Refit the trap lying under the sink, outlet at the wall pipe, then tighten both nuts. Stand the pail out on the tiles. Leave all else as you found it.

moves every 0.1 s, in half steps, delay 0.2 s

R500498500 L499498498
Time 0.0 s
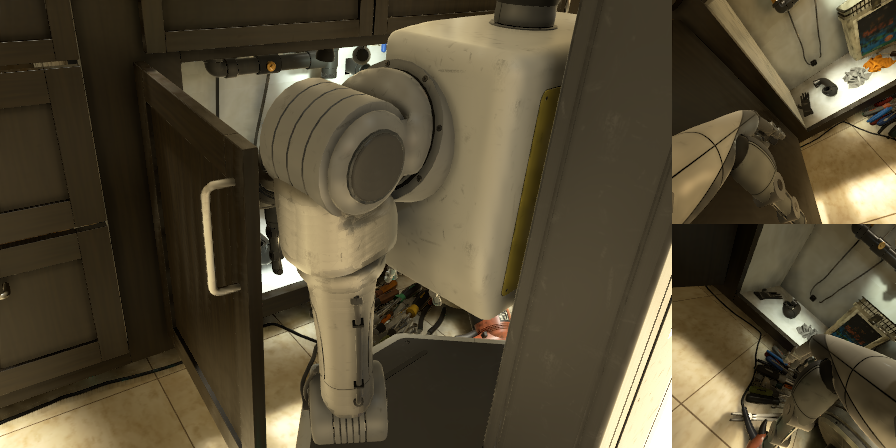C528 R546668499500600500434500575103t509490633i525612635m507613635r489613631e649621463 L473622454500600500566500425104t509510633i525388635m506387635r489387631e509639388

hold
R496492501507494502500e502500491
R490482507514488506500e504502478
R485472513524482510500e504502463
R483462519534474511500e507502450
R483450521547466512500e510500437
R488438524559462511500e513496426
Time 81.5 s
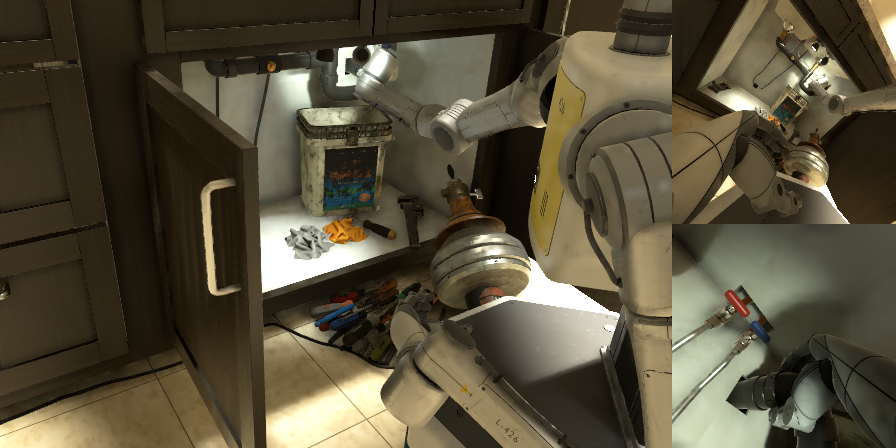C528 R530603694445538574583515553047t513519634i525583635m507581634r489577632e574602568 L552647448573524564565502424071t511493634i525406635m506405635r489405631e596642337

R507498502469500546500t502530493
R507498502471500543500t502530493
R506498500471500543500t503530493i498483497r500497499
R504498501473500543500t503530493m499494499r500496499
R504498501475500538500t503530493r500494498
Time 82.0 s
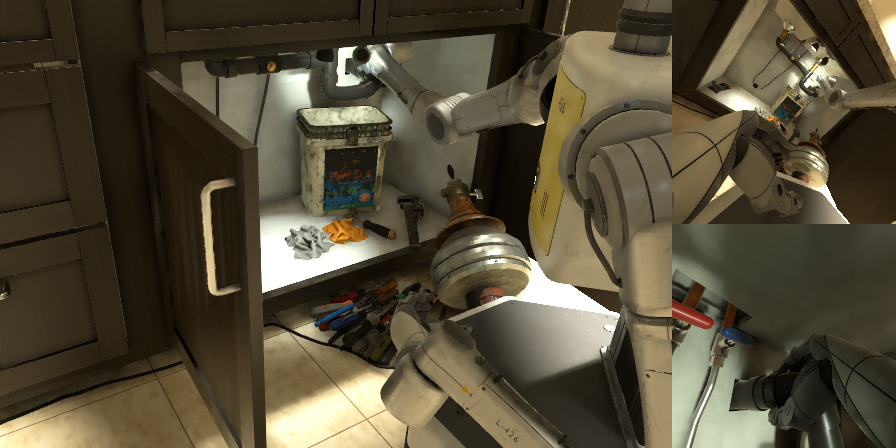C528 R530603694432532566569556545047t513518634i525582635m507581635r489578632e571599569 L552647448573524564565502424071t511493634i525406635m506405635r489405631e596642337

R504498501479502529500t503530492i499484497
R504496499484502519500t503531492i499485497m500495499r499494499
R504496499491500511500t503531492r498494499
Rt503532492m500496499r498494499
Rt503532492
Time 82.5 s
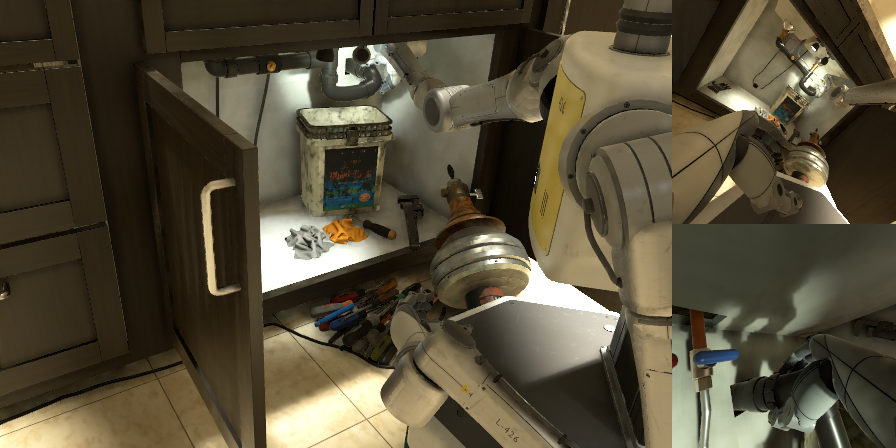C528 R531603694423522560548582531047t513517634i524581635m506580635r490582631e570593572 L552647448573524564565502424071t511493634i525406635m506405635r489405631e596642337

Rt503531492
Rt503531492
R501494498500502500500t501516498i500493499m500498500r500497500
R501494498503502495500t500500501i500499500m500499500r500499500
R501494498507502488500t500499500i500501500m500501500r500501500
R501494498513500478500
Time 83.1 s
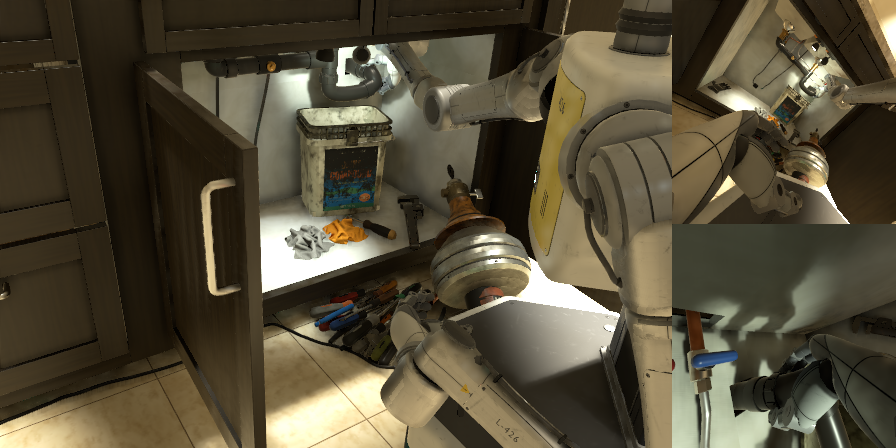C528 R531603694423522560548582531048t513517634i524582635m506580635r489583631e570594571 L552647448573524564565502424071t511493634i525406635m506405635r489405631e596642337

R499494498520500467500t500500499i500501500m500501500r500501500
R499496496528500459500m500501500r500501500
R496498495531500454500t499496500i500504500m500505500r500505500
R496496495532500452500t499494500i500508500m500509500r500508500
R497496497534500449500t499495500m500509500r500507500e519522495
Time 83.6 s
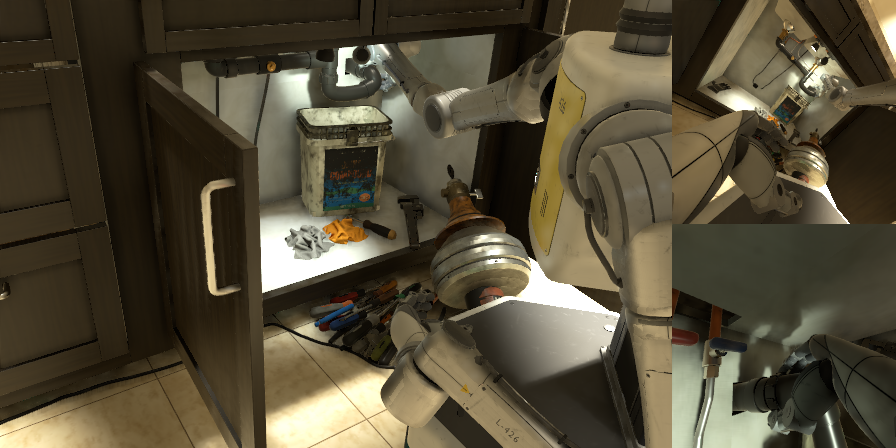C528 R531603694431532565568559543052t513514634i524583635m506582635r489584631e571598569 L552647448573524564565502424071t511493634i525406635m506405635r489405631e596642337

R495498497534500449500t500498500
R497498497534500451500
R496496495535500453500t500501500
R497498497529500457500
R497498497525500464500
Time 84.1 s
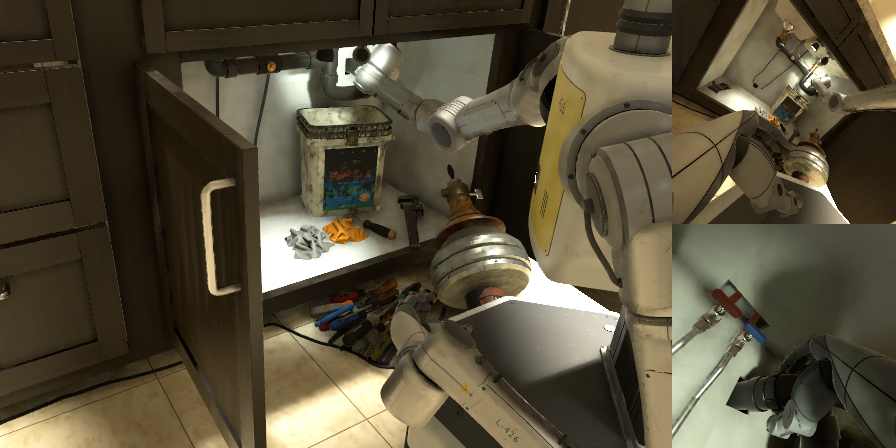C528 R530603694446539575584514553066t512509634i524591635m506592635r489592631e575602568 L552647448573524564565502424071t511493634i525406635m506405635r489405631e596642337

R499498498520500474500
R501498498512498484500
R501498498506498492500
hold
hold
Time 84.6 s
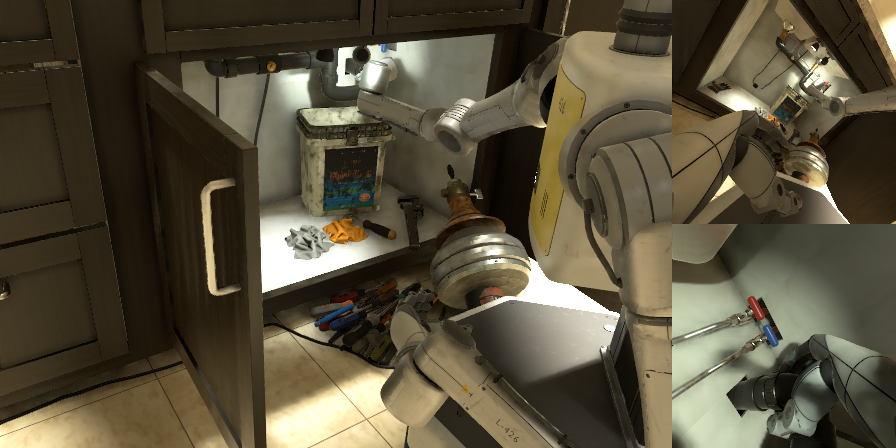C528 R530603694458538582582478552065t512510634i524591635m506592635r489592631e578604568 L552647448573524564565502424071t511493634i525406635m506405635r489405631e596642337

hold
Rt500502500i500499500m500498500r500498500
Rt501505500i500495500m500495500r500495500
Rt501508500i500492500m500492500r500492500
Rt502510500i500490500m500490500r500490500
Rt500502500i500499500m501500500r500494500
